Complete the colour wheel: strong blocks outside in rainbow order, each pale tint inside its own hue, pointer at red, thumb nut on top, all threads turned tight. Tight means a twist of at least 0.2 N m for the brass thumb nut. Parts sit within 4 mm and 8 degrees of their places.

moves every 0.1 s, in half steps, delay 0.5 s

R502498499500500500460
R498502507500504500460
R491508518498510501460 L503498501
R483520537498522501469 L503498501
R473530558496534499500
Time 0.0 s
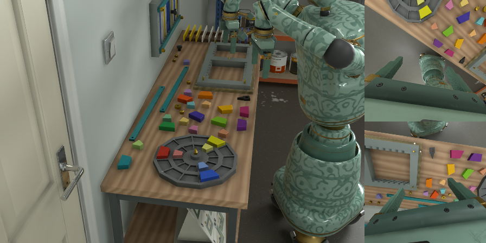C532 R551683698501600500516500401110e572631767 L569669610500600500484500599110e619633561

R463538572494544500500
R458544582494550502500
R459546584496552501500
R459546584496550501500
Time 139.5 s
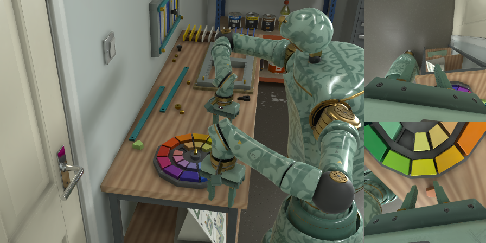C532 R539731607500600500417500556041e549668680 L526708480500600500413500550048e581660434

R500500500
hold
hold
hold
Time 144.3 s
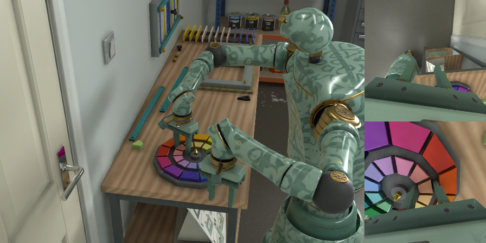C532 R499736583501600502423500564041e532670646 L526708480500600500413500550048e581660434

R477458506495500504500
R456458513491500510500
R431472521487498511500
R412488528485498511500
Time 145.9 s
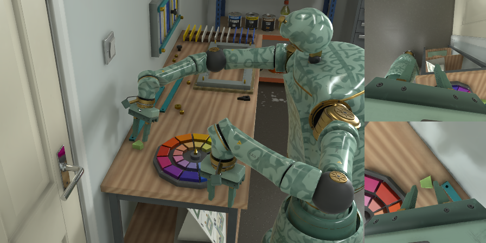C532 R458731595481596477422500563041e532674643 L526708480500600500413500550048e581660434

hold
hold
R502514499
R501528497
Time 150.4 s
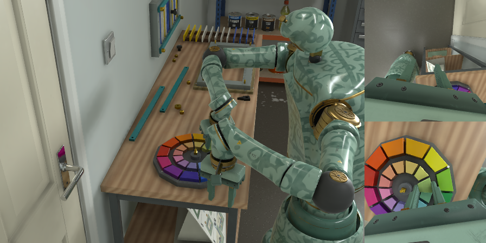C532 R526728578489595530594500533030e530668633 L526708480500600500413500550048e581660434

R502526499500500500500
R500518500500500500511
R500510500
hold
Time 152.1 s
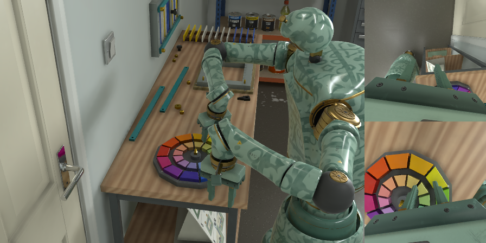C532 R524728595486596523586500551038e536667657 L526708480500600500413500550048e581660434

R523500594499474496500
R528500590498472494500
R532498588497472492500
R538498588498474494500
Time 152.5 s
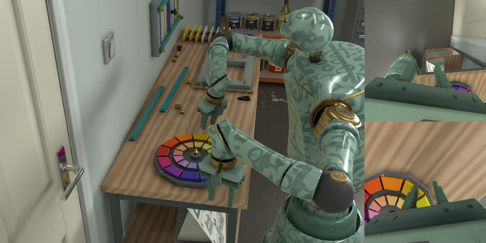C532 R525728617486598516574500567038e550665681 L526708480500600500413500550048e581660434

R544498586498474494500
R549500583500474494500
R555502581500474494500
R558506579499474492500
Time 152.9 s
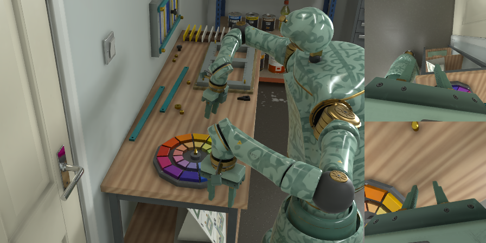C532 R530728637487599510558500581038e571665698 L526708480500600500413500550048e581660434

R567508579499474492500
R570510578499472492500e620516498
R576510574501472491500
R579510571501474491500
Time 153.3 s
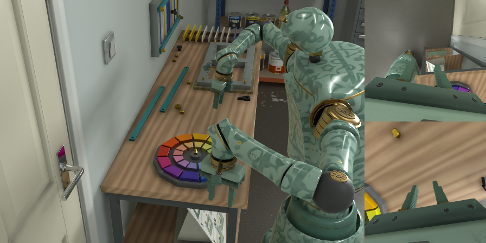C532 R540729655489599505541500591038e597666706 L526708480500600500413500550048e581660434

R581508565501474491500
R577508559501474491500e589492470
R558506542502478493500
R536504526501484496500
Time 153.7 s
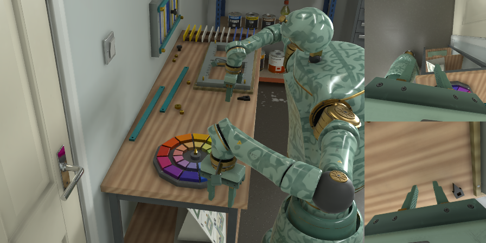C532 R554731671494600501521500598038e623669706 L526708480500600500413500550048e581660434

R516500511501490497500
R506500504
hold
hold
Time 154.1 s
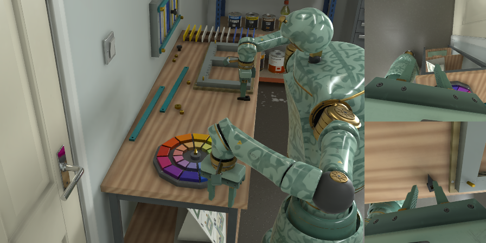C532 R571733684499600500502500600038e642667700 L526708480500600500413500550048e581660434

hold
R499508496497498499500
R496520493497496499500
R496528495
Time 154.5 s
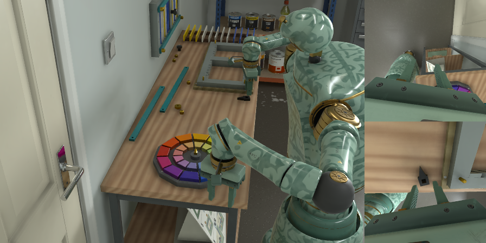C532 R574733687500600501496499600038e644666699 L526708480500600500413500550048e581660434

R499532498
R500526500
R500518500
R502510499
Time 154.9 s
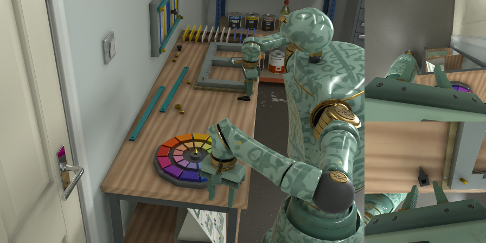C532 R573735686501600500495501600038e643667699 L526708480500600500413500550048e581660434

R502502499
hold
R500498500500500500477
hold
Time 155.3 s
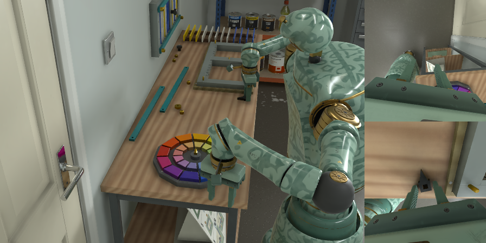C532 R573741686501600500494500600038e641667700 L526708480500600500413500550048e581660434

R500500500
hold
R500496500
R500482500
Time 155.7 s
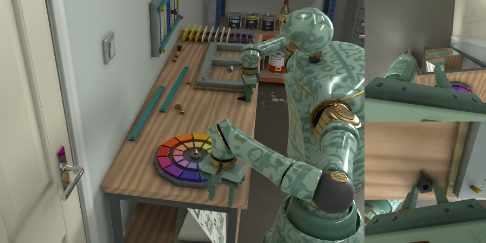C532 R573741686501600500494500600027e641667700 L526708480500600500413500550048e581660434

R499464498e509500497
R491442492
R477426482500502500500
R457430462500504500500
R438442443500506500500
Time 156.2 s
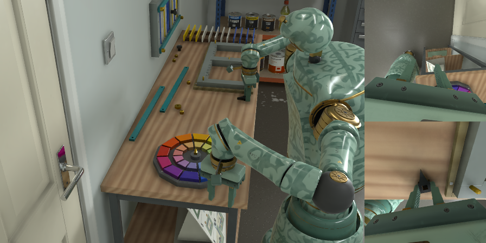C532 R573740686501600500494500600026e641667700 L526708480500600500413500550048e581660434

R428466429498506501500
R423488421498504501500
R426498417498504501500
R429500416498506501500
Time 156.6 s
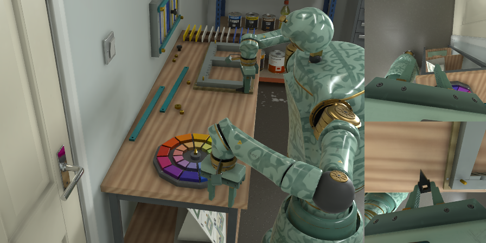C532 R568726682500600500496500600026e637666702 L526708480500600500413500550048e581660434

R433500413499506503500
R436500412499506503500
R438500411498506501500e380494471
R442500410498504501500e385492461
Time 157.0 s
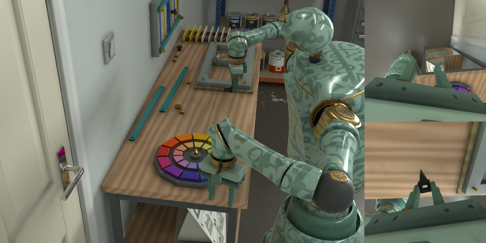C532 R552721666501600500499500600027e611666707 L526708480500600500413500550048e581660434

R446500408498504501500e390496449
R449500405498506501500
R453502404499506503500
R455502403499506503500
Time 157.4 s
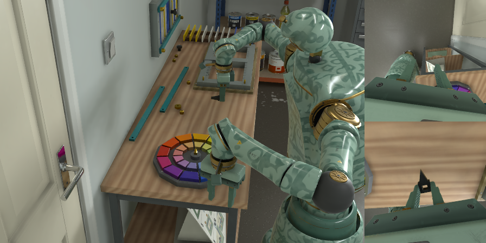C532 R538721647501600500504500600026e583666703 L526708480500600500413500550048e581660434

R459502402
R462504399498504501500
R465506398498506501500
R467506397498506501500
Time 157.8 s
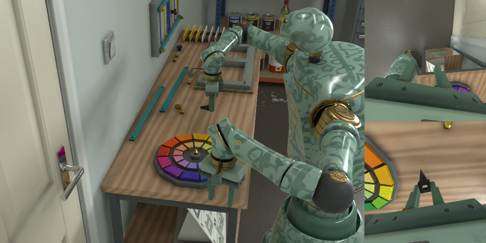C532 R527721627501600501508499600026e560665691 L526708480500600500413500550048e581660434

R471508396498506501500
R475508394498506501500
R479506400499506503500
R484506408499504503500
